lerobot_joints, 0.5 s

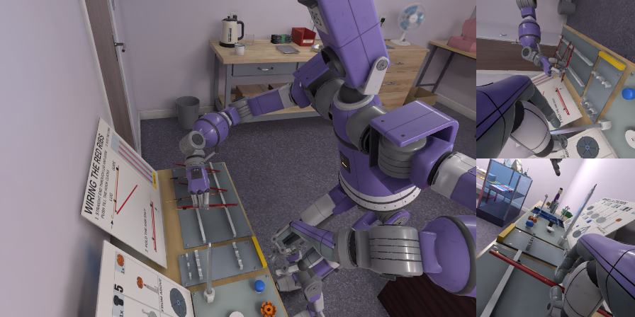R joints 80 39 -63 89 108 -54 -53, 495 -24 41, -9 34 -94, 15 93 32, 0, tips 17 36 106, 19 57 108, 7 43 68, -10 42 61. L joints 98 108 -74 131 127 -33 -103, 416 309 212, 72 1 -69, -1 100 0, 5, tips 15 -33 124, 15 -61 126, 6 -44 74, -10 -40 66. Torso joints 384. Base. Camera 611 585 710, -26 -76 -60, -96 28 7
{"right_j1.pos": 80.3, "right_j2.pos": 38.5, "right_j3.pos": -63.0, "right_j4.pos": 88.7, "right_j5.pos": 107.8, "right_j6.pos": -53.9, "right_j7.pos": -53.1, "right_grip.pos": 0, "right_thumb_x.pos": 17.2, "right_thumb_y.pos": 35.7, "right_thumb_z.pos": 105.9, "right_index_x.pos": 18.5, "right_index_y.pos": 56.6, "right_index_z.pos": 107.6, "right_middle_x.pos": 6.6, "right_middle_y.pos": 43.4, "right_middle_z.pos": 68.4, "right_ring_x.pos": -9.9, "right_ring_y.pos": 41.6, "right_ring_z.pos": 60.6, "left_j1.pos": 98.4, "left_j2.pos": 108.2, "left_j3.pos": -73.8, "left_j4.pos": 130.7, "left_j5.pos": 127.4, "left_j6.pos": -33.3, "left_j7.pos": -103.4, "left_grip.pos": 5, "left_thumb_x.pos": 14.9, "left_thumb_y.pos": -32.7, "left_thumb_z.pos": 124.5, "left_index_x.pos": 15.4, "left_index_y.pos": -61.2, "left_index_z.pos": 125.7, "left_middle_x.pos": 6.4, "left_middle_y.pos": -43.8, "left_middle_z.pos": 74.2, "left_ring_x.pos": -9.8, "left_ring_y.pos": -40.3, "left_ring_z.pos": 65.9, "t1.pos": 384.5, "forward.pos": 0.0, "left.pos": 0.0, "turn_left.pos": 0.0}

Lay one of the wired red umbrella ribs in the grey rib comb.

{"right_j1.pos": 83.7, "right_j2.pos": 24.2, "right_j3.pos": -67.5, "right_j4.pos": 84.0, "right_j5.pos": 100.1, "right_j6.pos": -51.2, "right_j7.pos": -45.4, "right_grip.pos": 0, "right_thumb_x.pos": 17.3, "right_thumb_y.pos": 36.8, "right_thumb_z.pos": 105.6, "right_index_x.pos": 18.5, "right_index_y.pos": 55.5, "right_index_z.pos": 107.1, "right_middle_x.pos": 6.5, "right_middle_y.pos": 43.4, "right_middle_z.pos": 68.8, "right_ring_x.pos": -9.9, "right_ring_y.pos": 41.6, "right_ring_z.pos": 60.5, "left_j1.pos": 98.4, "left_j2.pos": 108.2, "left_j3.pos": -73.8, "left_j4.pos": 130.7, "left_j5.pos": 127.4, "left_j6.pos": -33.4, "left_j7.pos": -103.4, "left_grip.pos": 5, "left_thumb_x.pos": 14.9, "left_thumb_y.pos": -32.7, "left_thumb_z.pos": 124.5, "left_index_x.pos": 15.4, "left_index_y.pos": -60.4, "left_index_z.pos": 125.7, "left_middle_x.pos": 6.4, "left_middle_y.pos": -43.7, "left_middle_z.pos": 73.5, "left_ring_x.pos": -9.8, "left_ring_y.pos": -40.4, "left_ring_z.pos": 65.2, "t1.pos": 384.3, "forward.pos": 0.0, "left.pos": 0.0, "turn_left.pos": 0.0}
